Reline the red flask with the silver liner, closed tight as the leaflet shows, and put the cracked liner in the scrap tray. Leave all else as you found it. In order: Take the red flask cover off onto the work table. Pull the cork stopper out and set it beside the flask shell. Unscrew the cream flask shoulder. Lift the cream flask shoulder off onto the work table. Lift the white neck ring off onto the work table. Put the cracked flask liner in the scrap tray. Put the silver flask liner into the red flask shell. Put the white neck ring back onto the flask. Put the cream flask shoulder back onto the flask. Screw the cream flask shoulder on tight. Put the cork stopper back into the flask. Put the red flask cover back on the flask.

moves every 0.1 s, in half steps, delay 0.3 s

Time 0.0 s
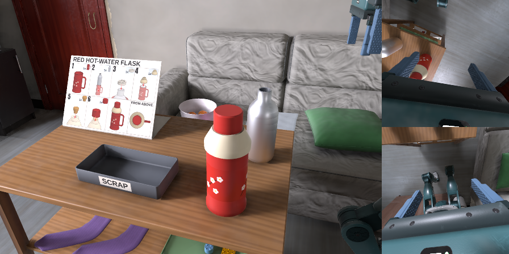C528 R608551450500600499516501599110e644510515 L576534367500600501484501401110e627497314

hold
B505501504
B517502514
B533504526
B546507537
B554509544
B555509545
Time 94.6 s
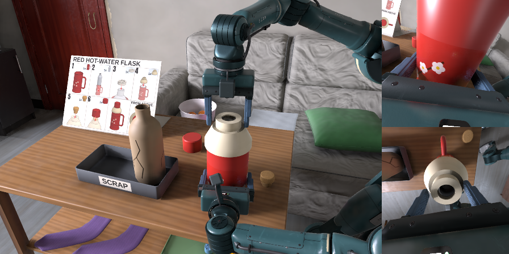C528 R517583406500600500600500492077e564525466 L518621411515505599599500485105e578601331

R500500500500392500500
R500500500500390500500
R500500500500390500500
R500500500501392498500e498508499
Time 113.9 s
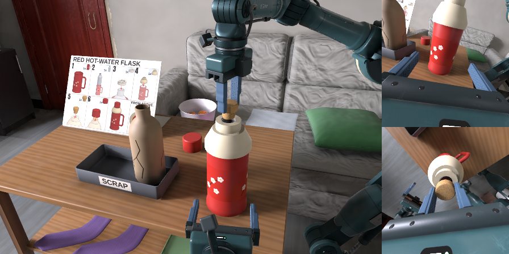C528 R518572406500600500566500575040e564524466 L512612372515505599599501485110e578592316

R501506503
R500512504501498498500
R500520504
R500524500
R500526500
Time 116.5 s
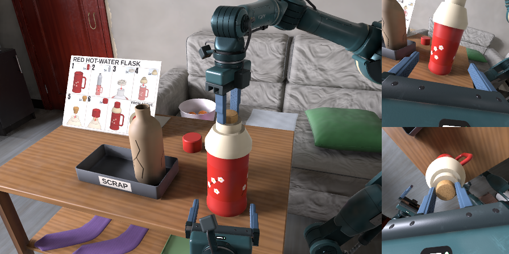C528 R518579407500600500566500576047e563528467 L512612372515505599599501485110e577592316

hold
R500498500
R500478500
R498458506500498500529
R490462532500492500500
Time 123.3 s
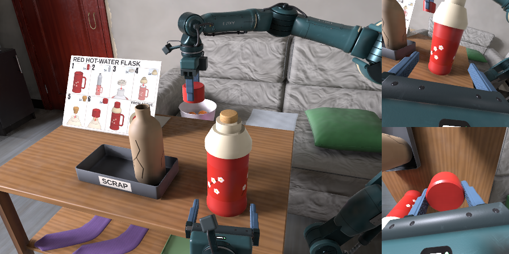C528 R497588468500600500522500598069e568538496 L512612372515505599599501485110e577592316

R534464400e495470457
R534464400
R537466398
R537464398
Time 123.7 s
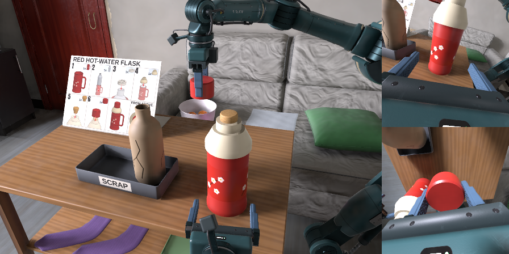C528 R504578448500600500522500598069e567531489 L512612372515505599599501485110e577592316

R534464400
R534468400
R535480404
R523506434
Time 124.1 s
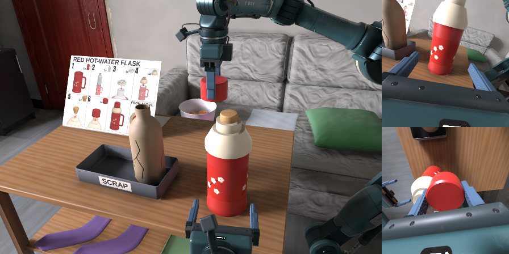C528 R511570427500600500522500598069e565526478 L512612372515505599599501485110e577592316

R511532466
R502532490
hold
hold
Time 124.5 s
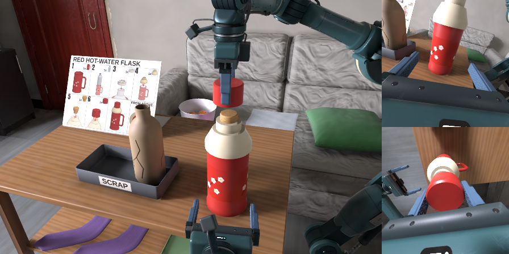C528 R518566408500600500522500598069e564524466 L512612372515505599599501485110e578592316

hold
R499514502
R499526502e498504506
R500532500
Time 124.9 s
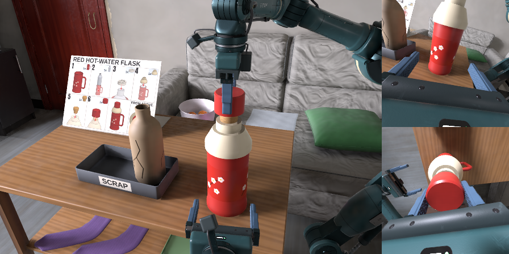C528 R518570406500600500522500598069e564526466 L512612372515505599599501485110e577592316

R500526500
R500524500
R500524500
R500526500
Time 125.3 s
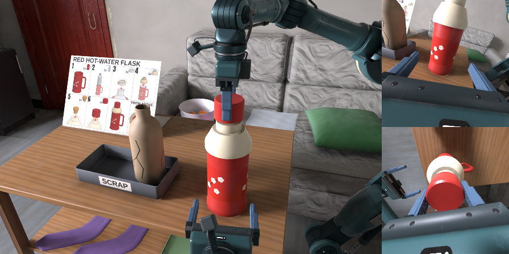C528 R518575407500600500522500598069e563527467 L512612372515505599599501485110e577592316

R500526500
R500518500
hold
hold
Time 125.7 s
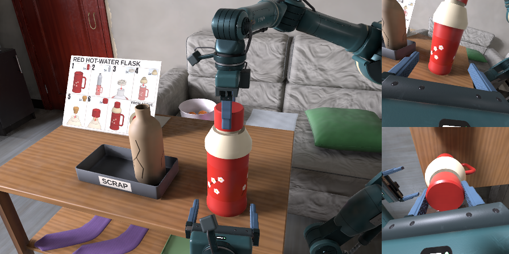C528 R518580407500600500522500598069e562529468 L512612372515505599599501485110e577592316

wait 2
R500500500502498501528
hold
R500500500500500500500
hold
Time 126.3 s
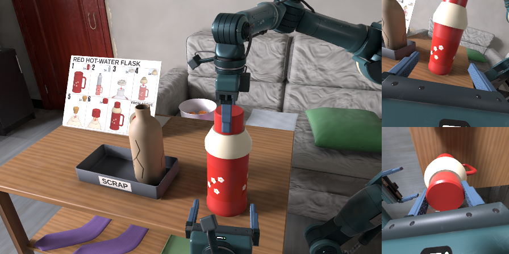C528 R518582407500600500522500598069e562530468 L512612372515505599599501485110e577592316

hold
hold
R500490500
R500472500
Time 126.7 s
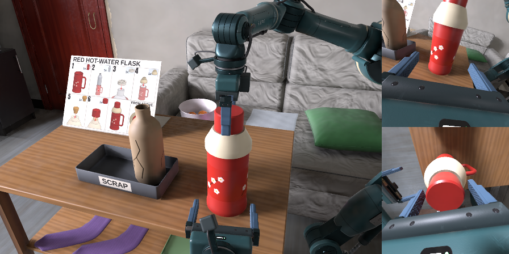C528 R518582407500600500521500598096e562530468 L512612372515505599599501485110e577592316

R500448500
R502426501
R512416507
R533418515
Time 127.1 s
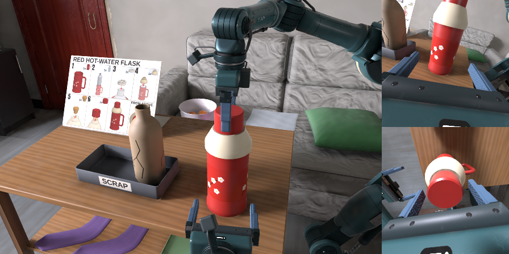C528 R518578407500600500521500598097e562529468 L512612372515505599599501485110e577592316

R555434525500500500513
R568452535e525464557
R568468535e525470557
R554478527
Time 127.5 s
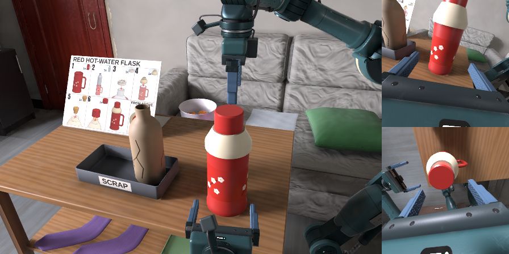C528 R522562409500600500521500598097e565522468 L512612372515505599599501485110e577592316

R535488515
R515496506
R504498501
hold
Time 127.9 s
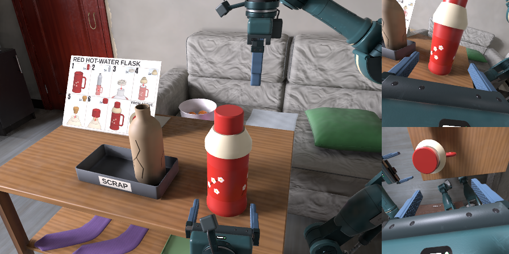C528 R535555415499600500521500598110e571516479 L512612372515505599599501485110e577592316

hold
hold
hold
hold
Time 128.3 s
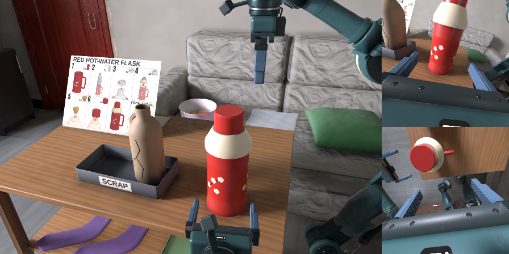C528 R536555415500600500521500598110e571515480 L512612372515505599599501485110e577592316

hold
hold
hold
hold
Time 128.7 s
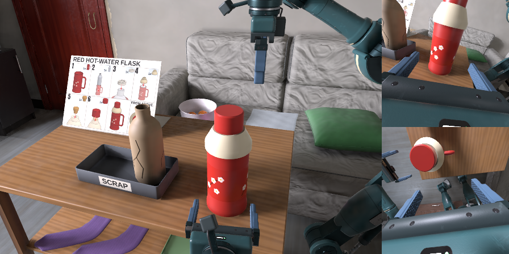C528 R536555415500600500521500598110e571516480 L512612372515505599599501485110e577592316

done
